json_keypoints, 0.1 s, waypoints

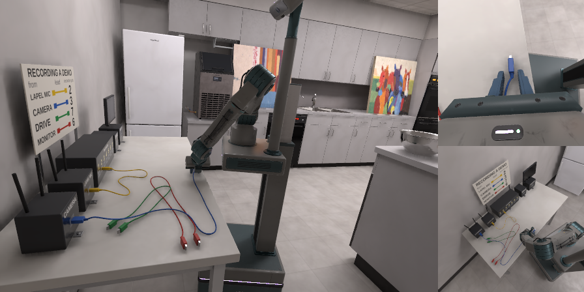R 301 177 16, 16 -66 -74, -97 -23 0, 27. Base. Camera 212 1207 470, -2 -96 -29, -100 -1 8
{"arm": {"points": [282.8, 255.4, 104.2, 324.4, 182.2, 15.5, 278.5, 171.2, 15.6]}, "base": [0.0, 0.0, 0.000]}

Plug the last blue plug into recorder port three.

{"arm": {"points": [282.7, 254.4, 101.4, 311.4, 177.8, 13.0, 291.8, 173.2, 12.9]}, "base": [-0.2, 0.0, 0.001]}
